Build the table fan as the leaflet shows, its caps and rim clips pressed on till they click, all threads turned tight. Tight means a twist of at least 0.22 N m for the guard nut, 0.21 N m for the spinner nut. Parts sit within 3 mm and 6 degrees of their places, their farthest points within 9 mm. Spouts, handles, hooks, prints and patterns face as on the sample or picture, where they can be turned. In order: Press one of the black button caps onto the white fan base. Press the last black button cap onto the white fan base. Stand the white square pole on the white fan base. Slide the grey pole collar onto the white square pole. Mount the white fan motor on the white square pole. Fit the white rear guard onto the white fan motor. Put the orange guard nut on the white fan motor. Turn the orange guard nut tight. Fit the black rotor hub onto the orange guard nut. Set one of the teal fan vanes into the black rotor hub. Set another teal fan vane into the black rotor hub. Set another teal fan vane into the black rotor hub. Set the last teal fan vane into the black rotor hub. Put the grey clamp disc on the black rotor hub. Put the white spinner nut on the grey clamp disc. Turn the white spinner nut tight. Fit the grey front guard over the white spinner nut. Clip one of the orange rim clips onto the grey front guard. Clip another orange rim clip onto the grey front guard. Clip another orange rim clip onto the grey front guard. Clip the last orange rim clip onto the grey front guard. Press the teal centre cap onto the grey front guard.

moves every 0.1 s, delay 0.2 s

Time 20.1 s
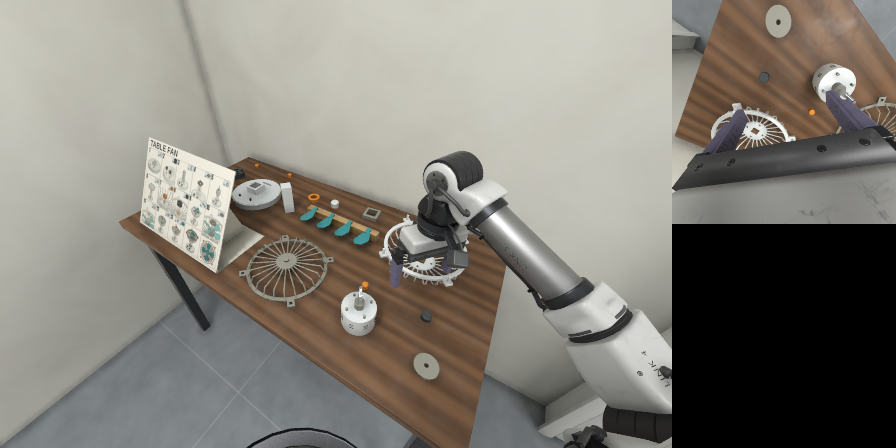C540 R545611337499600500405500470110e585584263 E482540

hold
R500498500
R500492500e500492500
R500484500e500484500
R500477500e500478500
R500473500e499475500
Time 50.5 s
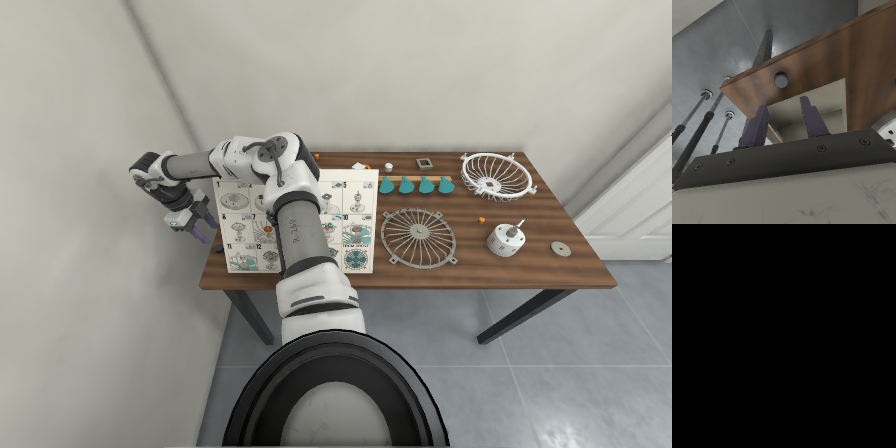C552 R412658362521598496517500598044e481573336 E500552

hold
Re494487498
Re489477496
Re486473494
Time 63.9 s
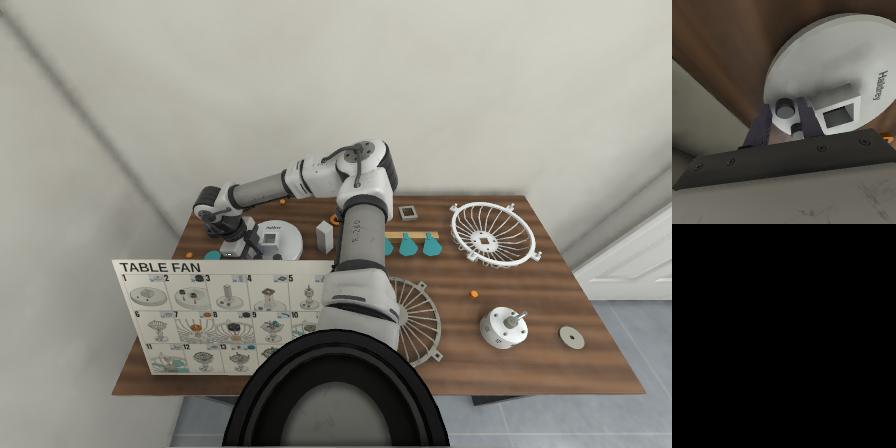C552 R445669348522598496517500599036e514576338 E500552

R501475503500499500500
R502473512500495501500
R503479521500491501500
R504487528499486501500
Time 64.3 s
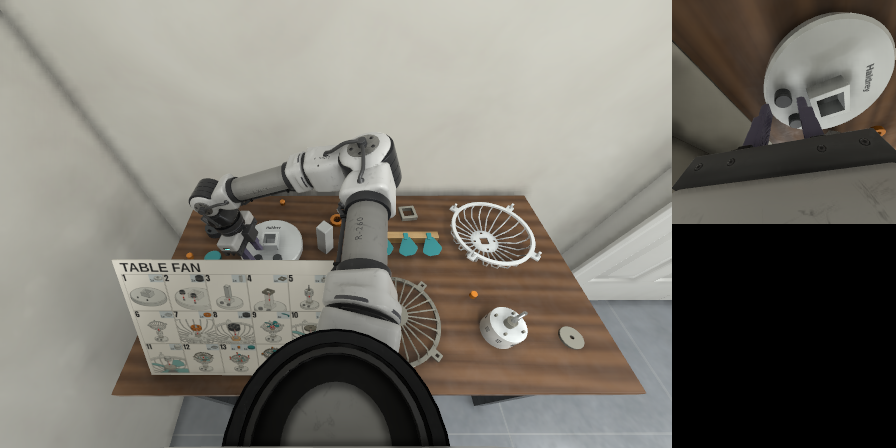C552 R445661350521598497514500599036e516571337 E500552

R505493532499482502500
R505497533500480502500
R505499532500480501500
R504500531500481501500
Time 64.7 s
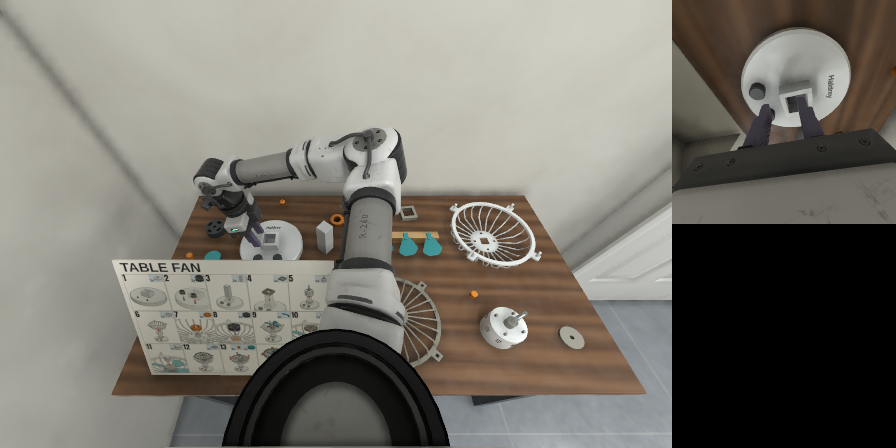C552 R447657364519598502488501599036e517570337 E500552

R504501531501481501500
R505502531501480501500
R505504530501480500500
R504506530501480500500
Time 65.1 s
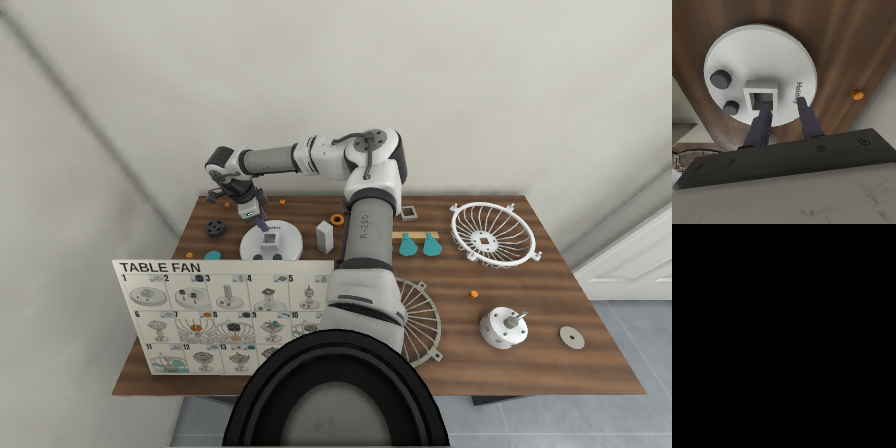C552 R449657377517598507461500592036e517571337 E500552

R504507530501480500500
R504507530500481500500
R504508530501481500500
R504508529501480499500
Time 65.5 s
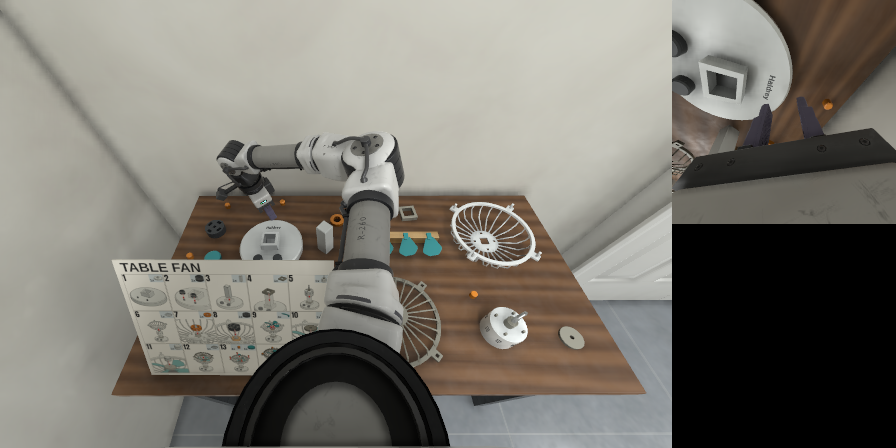C552 R451660388515598511440500580036e516573337 E500552

R505509531502480499500
R505510534502481499500
R506511536502483499500
R505511532501488499500
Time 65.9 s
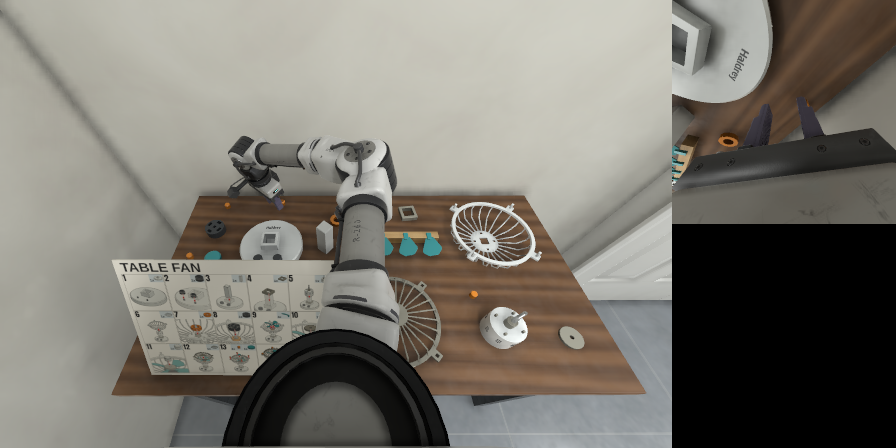C552 R453664400512598517420500560036e513577338 E500552

R504509524501494499500
R502505513
hold
hold
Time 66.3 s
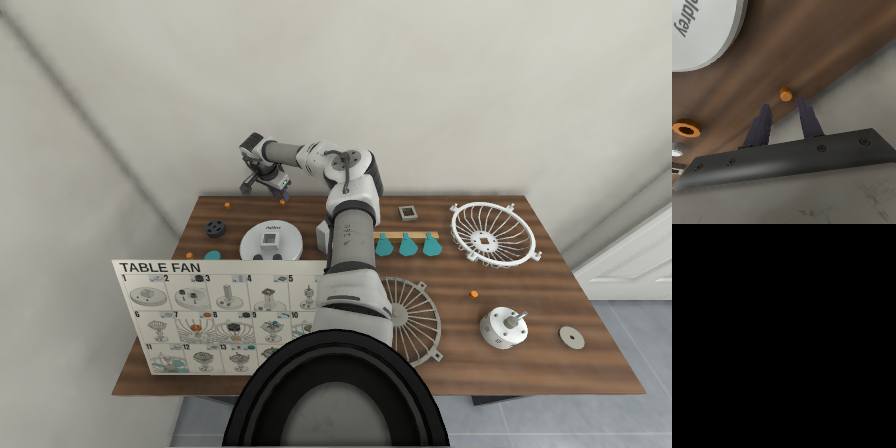C552 R455668410511598519414500551036e508582338 E500552

hold
R498510501
R497521502
R498524501
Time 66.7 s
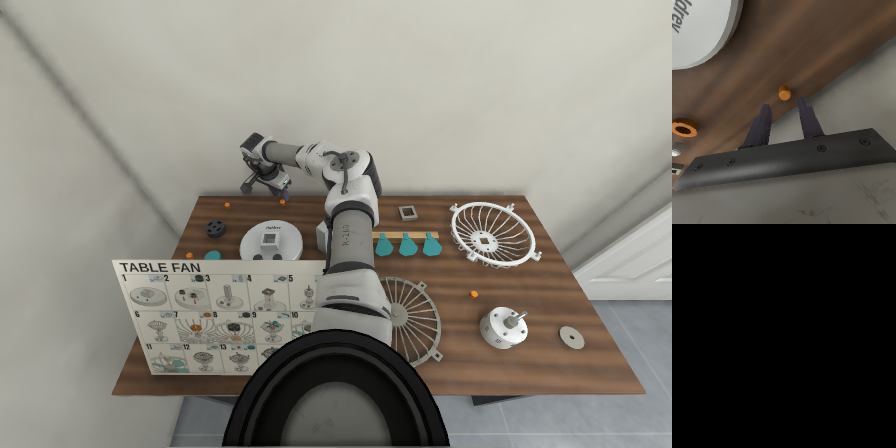C552 R454670411511597519414500551036e508582338 E500552

R499517500
R500508500
hold
hold
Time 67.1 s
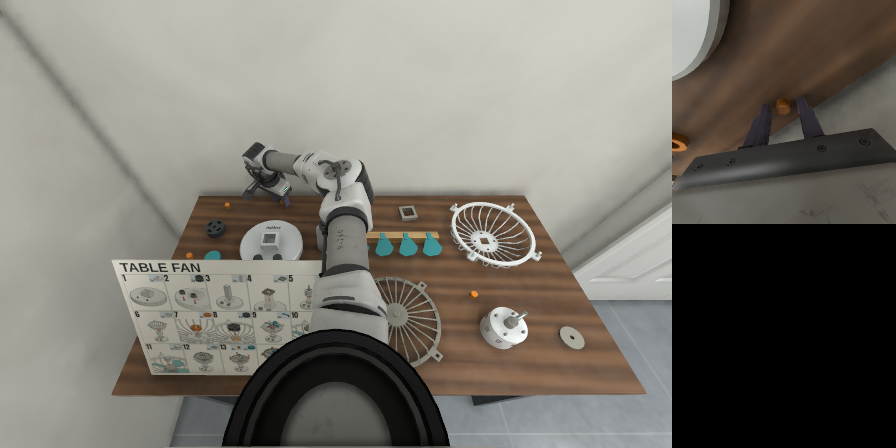C552 R454676411512597519414500551036e505587338 E500552

R500500500500500500464
hold
hold
hold
hold
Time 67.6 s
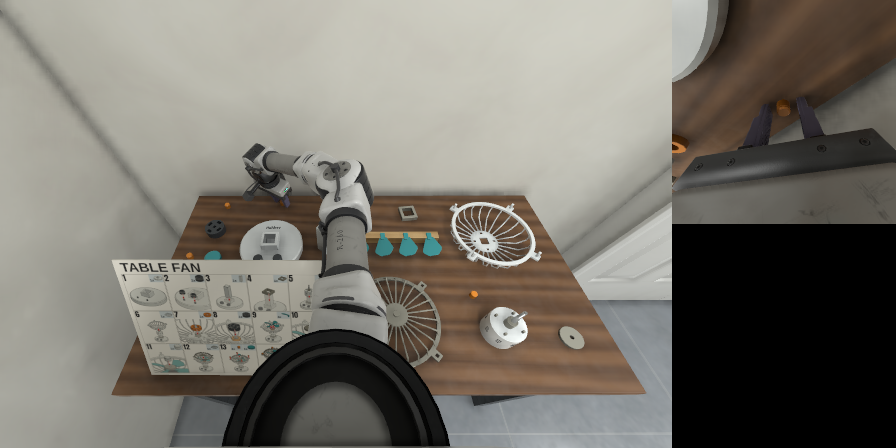C552 R454676411512597519414500551017e505587338 E500552

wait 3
R500490500
R502482500
R511481499500501500500
R522488498499502500500
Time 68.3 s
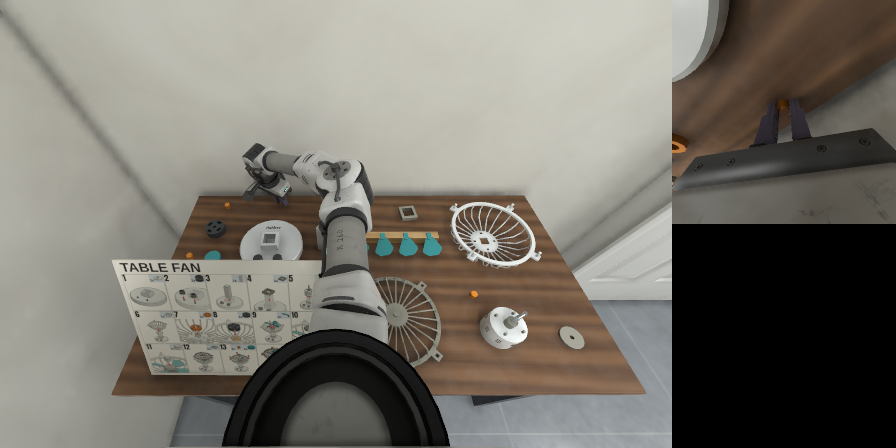C552 R454674411511597519414500551017e506585338 E500552

R537494498499504500500
R548497498500505500500
R555497498500506500500
R555497497500506500500
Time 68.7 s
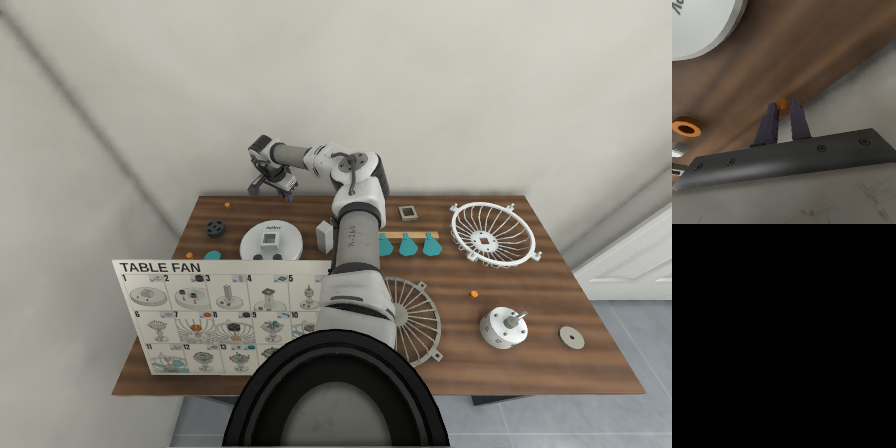C552 R465669410512598518416500554017e518581337 E500552

R555498497500506500500
R553499497500506499500
R543501498500505500500
R530505498500503500500
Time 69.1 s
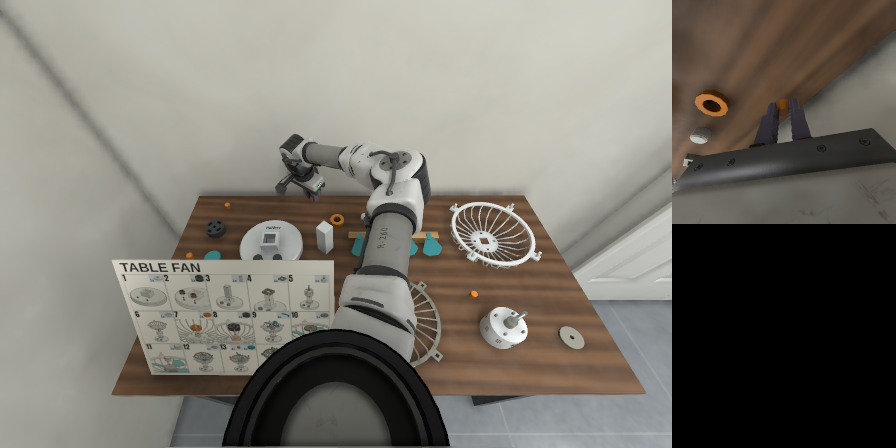C552 R487668409513597518421500561017e534578332 E500552

R516512499
R505517500
R501514500
hold
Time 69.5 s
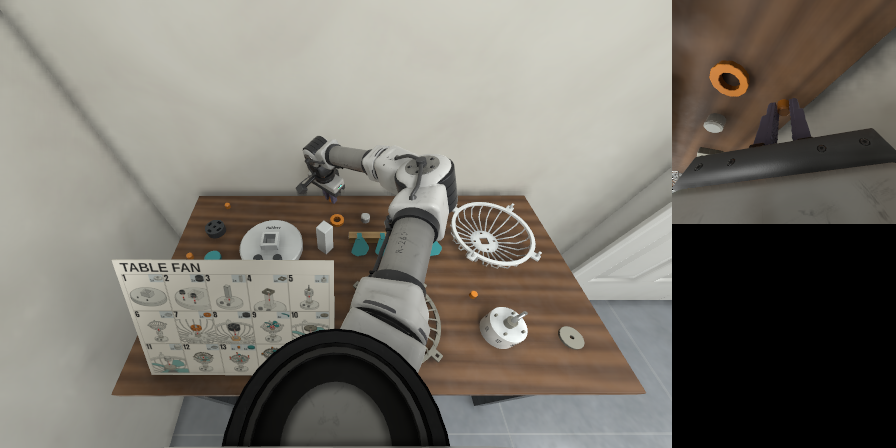C552 R498672408514597517423500564017e538580331 E500552

hold
hold
R499501500
R499503500
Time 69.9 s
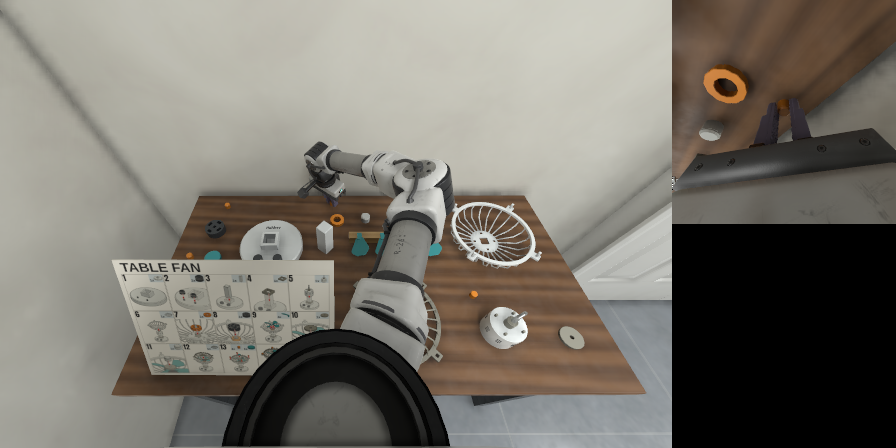C552 R498674408514597517423500564017e538581331 E500552

R500505500
R500505500
R500505500
R500505500
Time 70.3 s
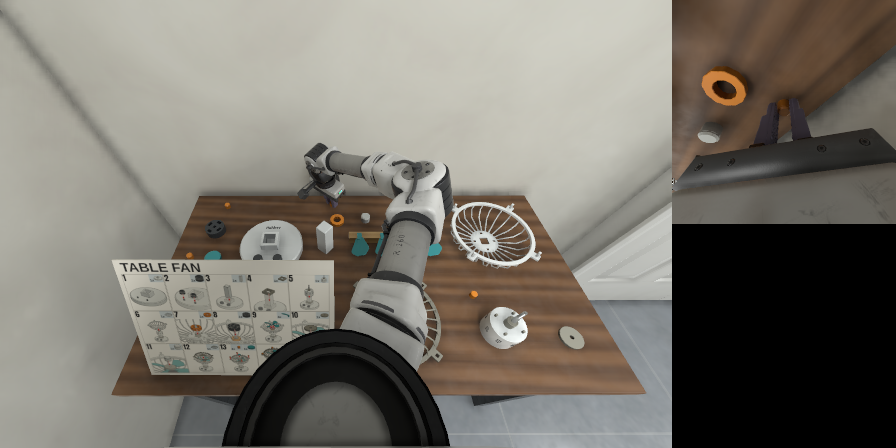C552 R498675408514597517423500564017e538582331 E500552

R500505500
R500506500
R500500500
hold
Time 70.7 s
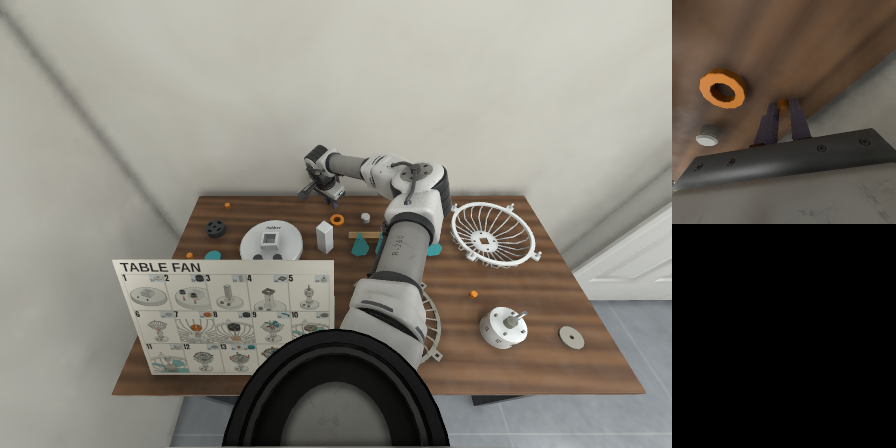C552 R498676409514597518423500564017e537582331 E500552

hold
hold
hold
hold
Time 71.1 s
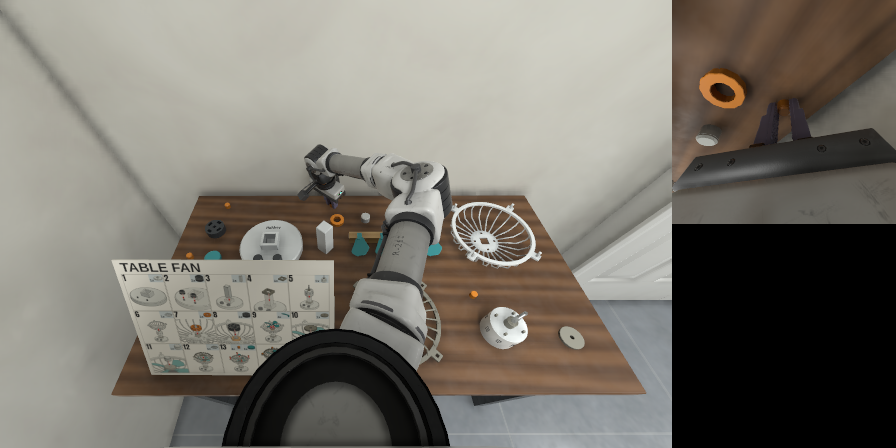C552 R498676408514597517423500564017e538582331 E500552

R500500500500500500519
hold
hold
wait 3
R500497500
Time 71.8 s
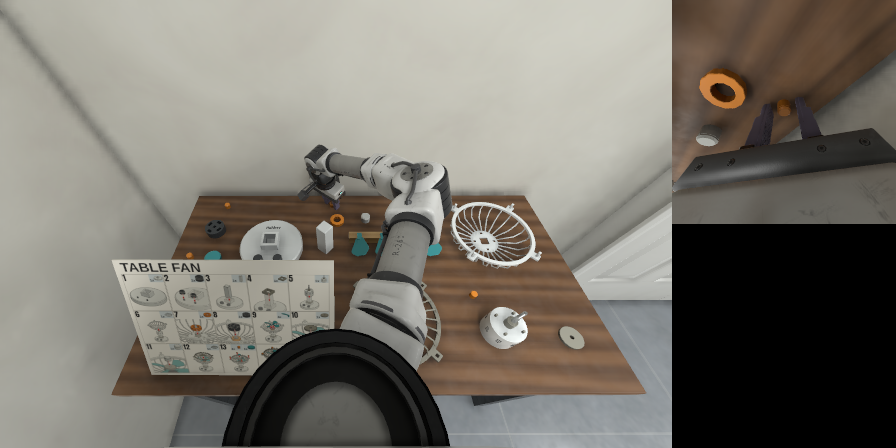C552 R498676408514597517423500564036e538582331 E500552

R500487500
R500476499500501500516
R499472495499500500500
R499473488498500501500
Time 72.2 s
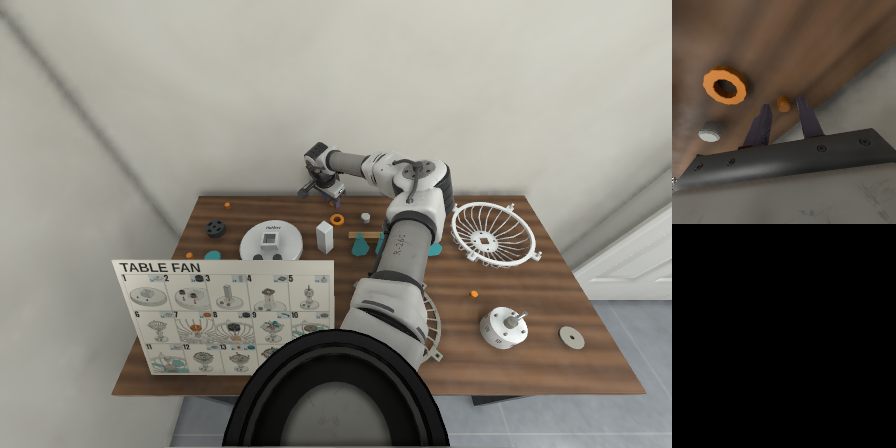C552 R498671408514597517423500564036e539579330 E500552

R497474475497500502500
R496474464496500504500
R495474455494500505500
R494474452493500505500
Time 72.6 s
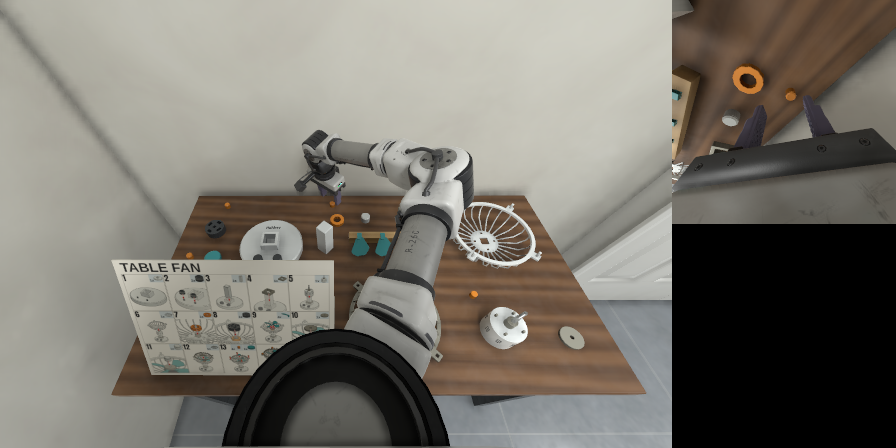C552 R497659397510599513423500564052e545571327 E500552

R493473451493501505500
R493474451493501505500
R494477451493500505500
R494483454494500504500
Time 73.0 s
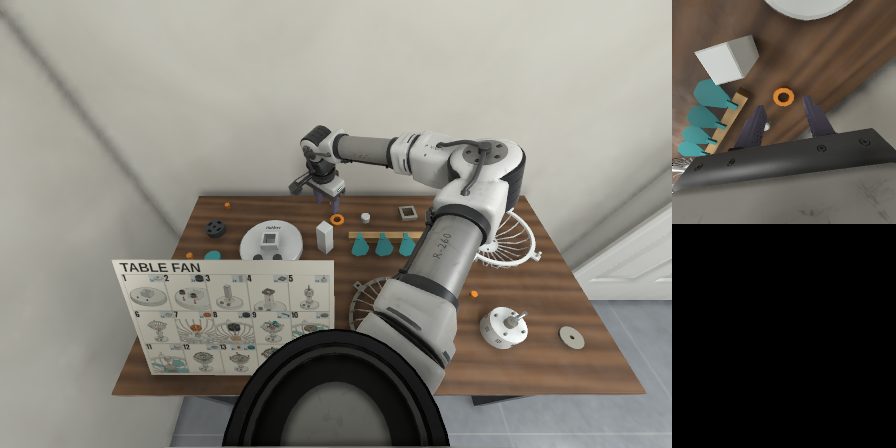C552 R494649380504600506424500565052e556563319 E500552

R496493463
R497502473498500501500
R498504486
R499502495499500501500
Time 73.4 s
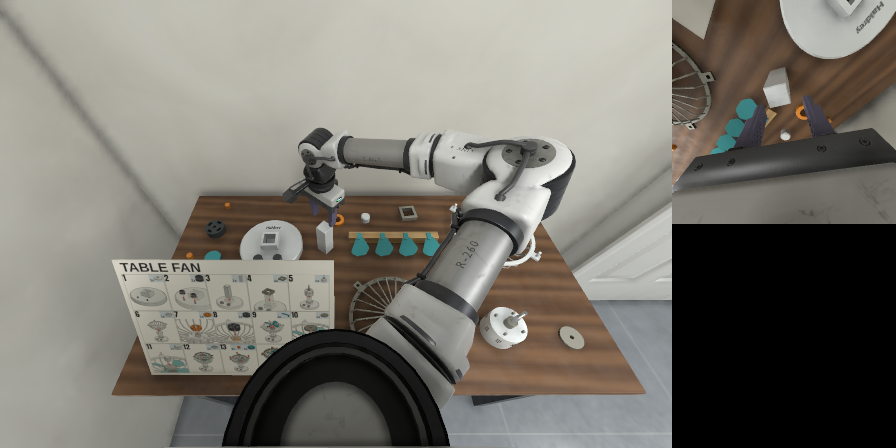C552 R492645364501600501424500565052e561559313 E500552

R500500500
hold
R500503501
R501512502500499500500
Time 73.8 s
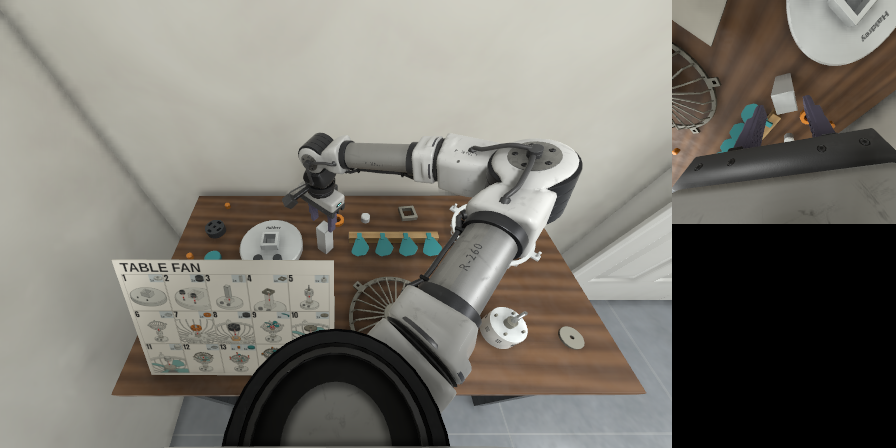C552 R492645364500600500424500565052e562559313 E500552

R502521503
R502527503
R501526502
R500521500
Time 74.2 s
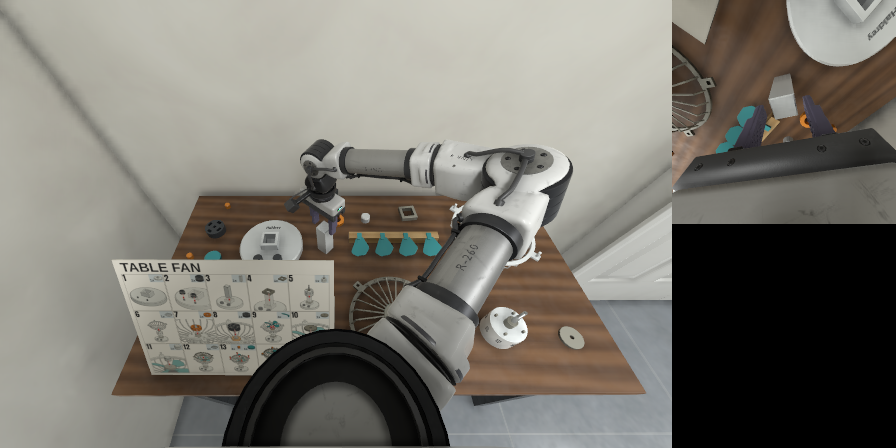C552 R493654364500600500423500564052e562563314 E500552

R500513500
R500506500
hold
R500500500500500500460
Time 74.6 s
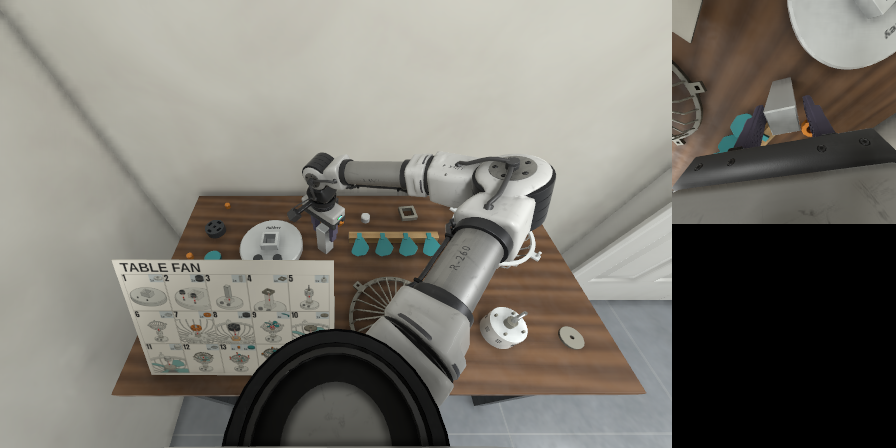C552 R493659364500600500423500564052e561567315 E500552

R500500500500500500460
R500500500500500500460
hold
R500500500500500500461
hold
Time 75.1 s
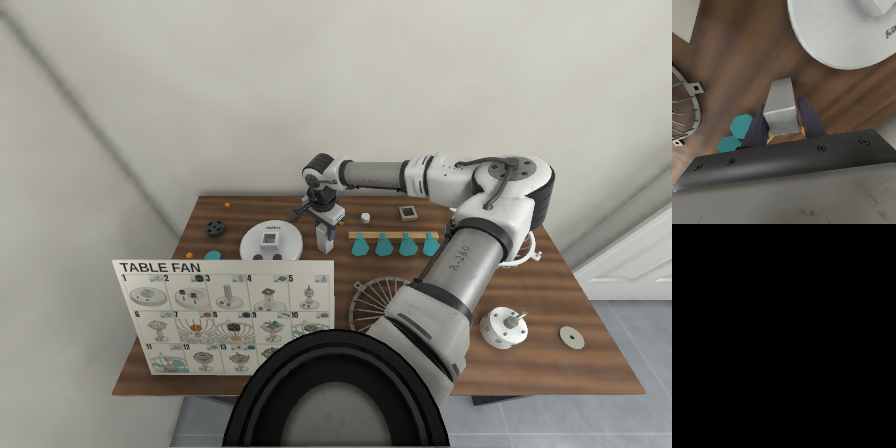C552 R493659364500600500423500564034e561567315 E500552

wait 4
R500489500
R498479500500502500500
R489475500500506500500
R480478499500511500500
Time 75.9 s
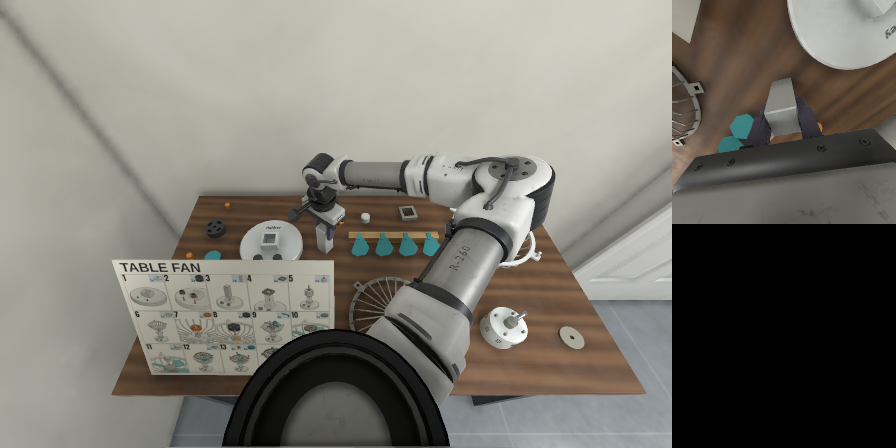C552 R493656364500600500423500564033e561565315 E500552

R473481499500515500500
R472484499500518500500
R471486500500519500500
R470488500500519500500
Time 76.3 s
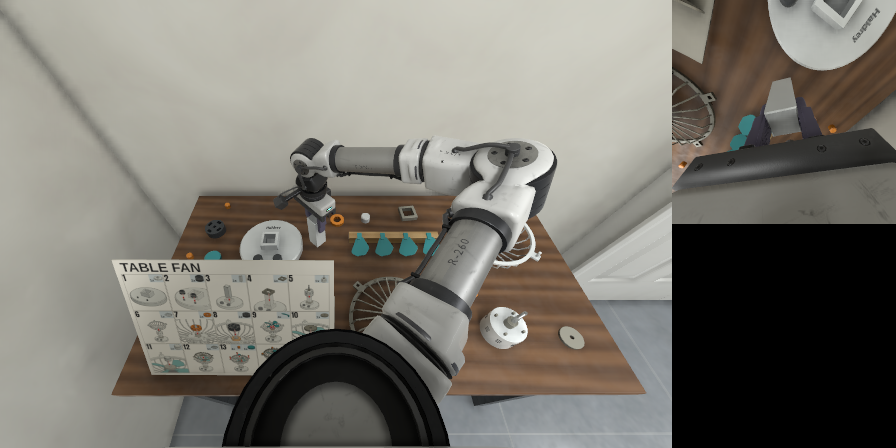C552 R485647364500600500435500576033e556560318 E500552

R469489500500519500500
R469489500500519500500
R470489499500519500500
R470490499500519500500
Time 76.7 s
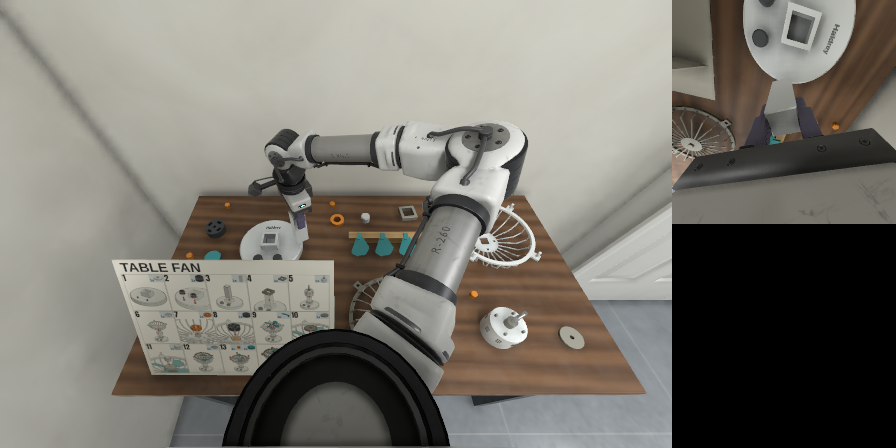C552 R471642364500600500461500592033e547558324 E500552

R469491500501519500500
R468492500501518500500
R471496500500514501500
R477501500500510501500
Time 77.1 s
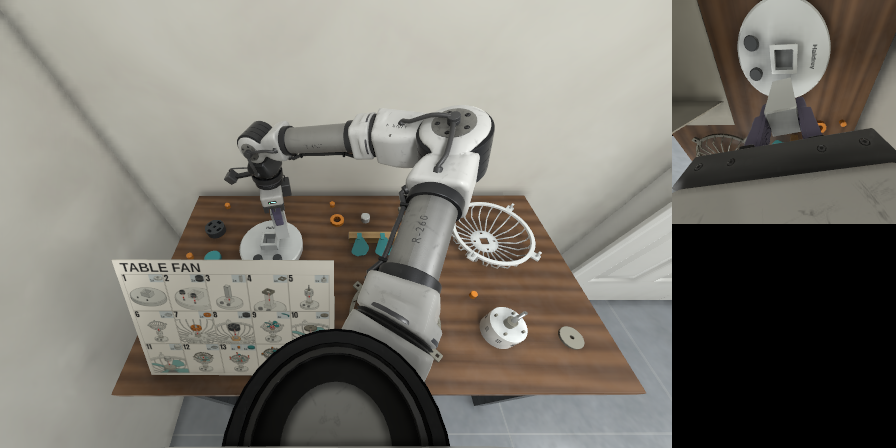C552 R458638364501600500487500599033e537555328 E500552

R487510500500506500500
R495517500
R500514500
hold
